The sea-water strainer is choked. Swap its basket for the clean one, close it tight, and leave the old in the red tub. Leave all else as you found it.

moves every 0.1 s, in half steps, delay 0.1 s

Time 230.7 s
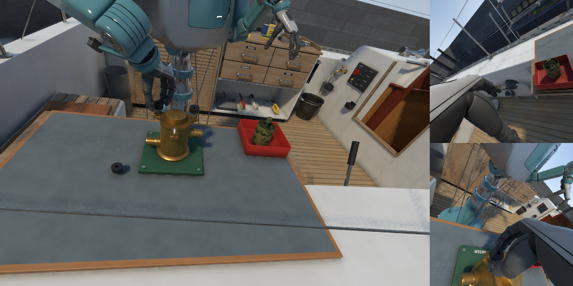C539 R471572368501600500541499591032t515523624i524570626m507570625e406507378 L572544458500600500426500568096t515512623i521394624m504394625e534546522

Rt500504500i500495500m500495500
Rt500504500m500496500
Rt500501500m500499500
Rt501509498i499495498m499496498
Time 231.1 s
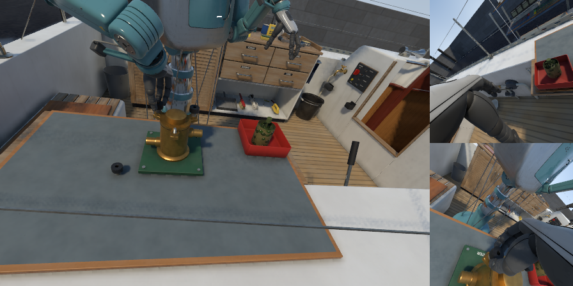C539 R471572368500600500529500596022t515527625i524564626m507565626e409508377 L572544458500600500426500568096t515512623i521394624m504394625e534546522

R498502498500516500500t501517495i499491497m499493497
R498502500500554500500t502521493i498490496m499491496
R500502500498588500500
R500500500500602500500i498489497m500490497
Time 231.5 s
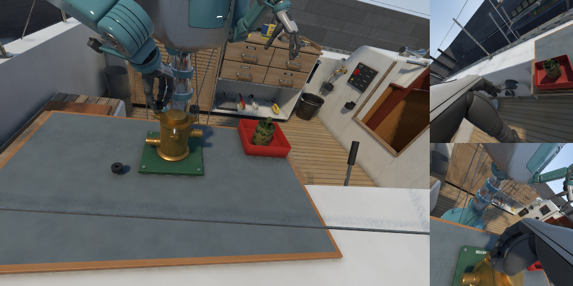C539 R471572368500600500553500585019t514529624i524563625m506564625e405506378 L572545458500600500426500568096t515512623i521394624m504394625e534546522

R500500500500602500500e439420510
R500500498500592500500m500490496
R498502498498584500500
R498500498498564498500
